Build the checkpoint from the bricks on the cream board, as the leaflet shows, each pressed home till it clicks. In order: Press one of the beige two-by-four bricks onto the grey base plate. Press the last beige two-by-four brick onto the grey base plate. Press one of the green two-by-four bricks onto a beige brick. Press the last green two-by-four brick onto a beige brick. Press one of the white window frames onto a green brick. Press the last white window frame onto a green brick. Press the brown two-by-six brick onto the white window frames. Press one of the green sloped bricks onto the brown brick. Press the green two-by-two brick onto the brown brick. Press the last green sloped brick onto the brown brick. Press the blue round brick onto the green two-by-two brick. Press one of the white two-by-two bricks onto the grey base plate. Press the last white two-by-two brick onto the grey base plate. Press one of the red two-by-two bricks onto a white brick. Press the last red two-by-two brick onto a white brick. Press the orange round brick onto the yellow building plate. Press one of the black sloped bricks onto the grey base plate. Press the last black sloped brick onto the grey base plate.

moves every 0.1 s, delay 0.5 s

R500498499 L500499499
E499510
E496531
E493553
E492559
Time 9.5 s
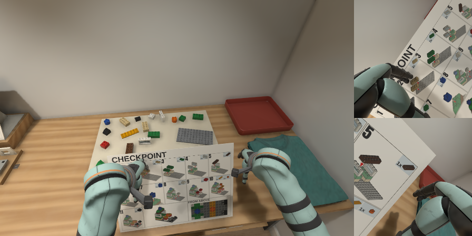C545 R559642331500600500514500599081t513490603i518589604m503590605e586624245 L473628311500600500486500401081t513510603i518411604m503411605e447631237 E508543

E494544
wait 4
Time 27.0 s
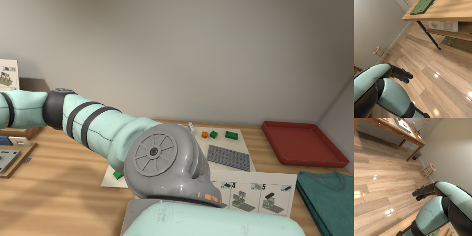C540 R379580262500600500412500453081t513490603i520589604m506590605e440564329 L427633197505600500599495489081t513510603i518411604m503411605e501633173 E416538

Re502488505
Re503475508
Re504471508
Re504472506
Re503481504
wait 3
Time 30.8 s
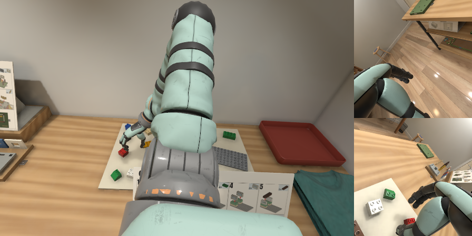C540 R472633370500600500402500480043t512512604i520567605m505567605e511524355 L427633197505600500599495489081t513510603i518411604m503411605e501633173 E416538

R529512533502503500500
R520511523502503500500
R511509513501502500500
R504504505
hold
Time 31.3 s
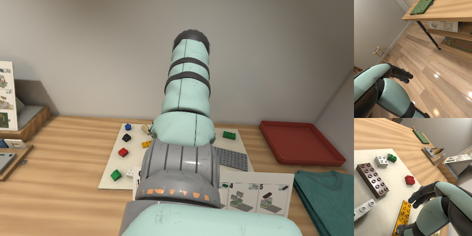C540 R495642395500600499401500486043t512512604i520567605m505567605e512541360 L427633197505600500599495489081t513510603i518411604m503411605e501633173 E416538

R499499499
hold
R499500499
R497506499500499500500
R495513498500497500500
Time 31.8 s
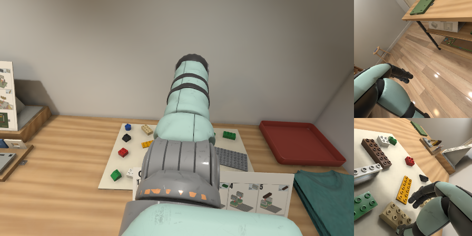C540 R503647405500600500401500489043t512512604i520567605m505567605e514550362 L427633197505600500599495489081t513510603i518411604m503411605e501633172 E416538

R496516498
R498515499501499500500t500504500i500497500m500497500
R499511499501499500500t500506500i500495500m500495500
R500506499m500495500
R500502498t500504500i500495500m500495500
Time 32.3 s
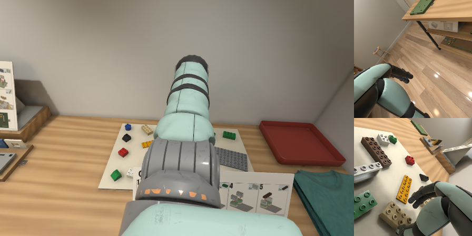C540 R502649405500600500401500488043t512512604i520567605m505567605e514554362 L427633197505600499599495489081t513510603i518411604m503411605e501633173 E416538

R500500499t500504500i500496500m500495500
Ri500496500m500495500
R501496499t500499500i500501500m500499500
R502487499500502500500t501505499i500498500m500497499
R506478498500505500500t501512498i499496499m500495498
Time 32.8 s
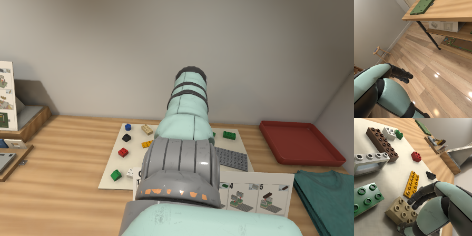C540 R501656404500600500401500486033t512517604i520562605m505562605e514559362 L427633197505600499599495489081t513510603i518411604m503411605e501633173 E416538

R519476494500513500500t501516496i499493498m500493497
R532479490500521500500t501514497
R540486488500526500500t501515497i500492499m499492498
R543492488500528500500
R544495489500529500500t501515496
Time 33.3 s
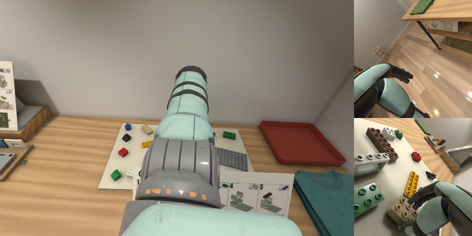C540 R502653404500600500401500488029t513518604i520560605m506559605e515554362 L427633197505600499599495489081t513510603i518411604m503411605e501633172 E416538

R544496489500529500500
R543497488500529500500
R543498488500529500500
R543498488500529500500
R543499488500529500500
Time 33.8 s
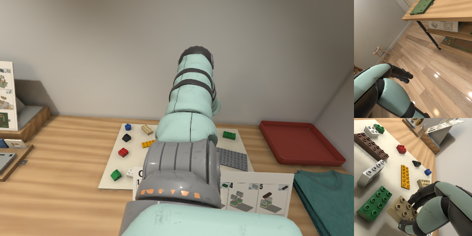C540 R521645400500600501405500532027t513520605i520559605m505559605e517544361 L427633197505600499599495489081t513510603i518411604m503411605e501633173 E416538

R543500488500529499500
R543500488500529499500
R543500488500529500500
R542501489500529500500
R542502488500529499500
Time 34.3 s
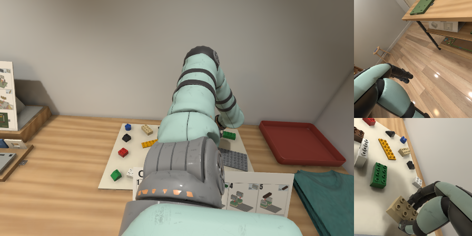C540 R546645394500600500437500578027t513520604i520559606m505559606e521546360 L426633197505600499599495489081t513510603i518411604m503411605e501633173 E416538

R541503489500528499500
R536505490500525499500
R529508492500521499500e507515499
R518511495500513499500e505515499
R507513497500506499500e505514499
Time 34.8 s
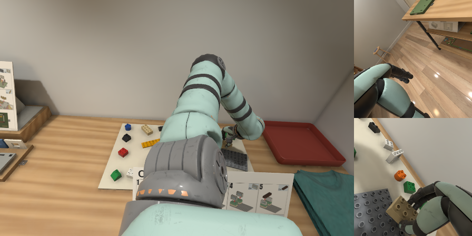C540 R570646388499600500489500599027t513520604i520559606m505559606e526551360 L426633197505600500599495489081t513510603i518411604m503411605e501633173 E416538

R501508499
hold
hold
hold
hold
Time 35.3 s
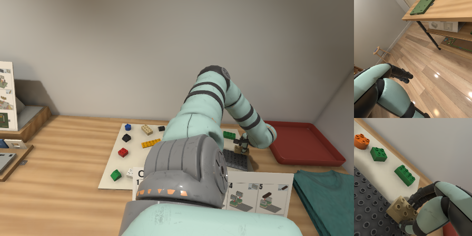C540 R586651384500600500526500597027t513520604i520559606m505559606e530558359 L426633197505600499599495489081t513510603i518411604m503411605e501633173 E416538

hold
R499498499
R498497499
hold
Rt500514496m500492497
R500498499
hold
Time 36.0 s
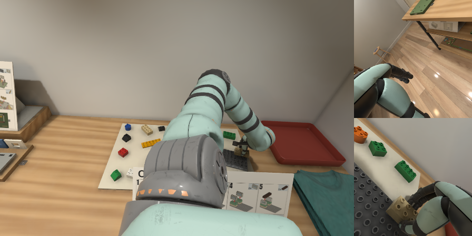C540 R586652384501600500526500596027t513520604i520559606m505559606e530559359 L426633197505600499599495489081t513510603i518411604m503411605e501633173 E416538

R499499499501500501500
R499502498502499502500
R499503497502499502500
R500503498
R500502499
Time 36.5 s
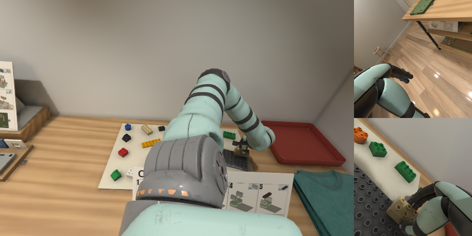C540 R586652384501600500526500596027t512519604i520558606m505559605e529558359 L426633197505600499599495489081t513510603i518411604m503411605e501633173 E416538

hold
hold
hold
R499498500500502500500
R499497500499503500500
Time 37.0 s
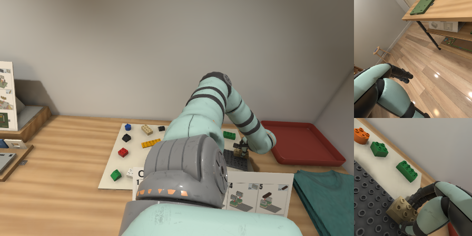C539 R586654383498600502526499597027t512519604i520558605m505558605e531560359 L426633197505600500599495489081t513510603i518411604m503411605e501633173 E416538

R500498500499502500500
R500499499t502515497i498493498m500493498
R499499499
hold
R499499499
